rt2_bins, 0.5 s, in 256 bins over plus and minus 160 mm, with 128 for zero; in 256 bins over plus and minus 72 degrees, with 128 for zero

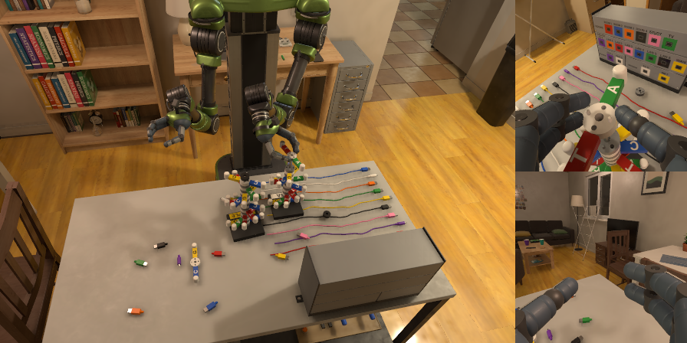R 569 -437 1097, 81 -58 -2, -57 -81 13, 44, tips 0 -31 145, 12 30 146, -12 30 147. L 660 -7 1050, 60 62 -50, 61 -76 -22, 26, tips 0 22 146, 12 -19 146, -12 -23 147. Base. Camera 1475 -298 1837, -68 15 -72, 19 98 2

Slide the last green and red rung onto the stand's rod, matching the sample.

0 128 128 128 128 128 128 166 128 128 128 128 128 128 128 128 128 128 128 128 128 128 128 231 128 126 128 128 129 128 128 129 127 128 128 128
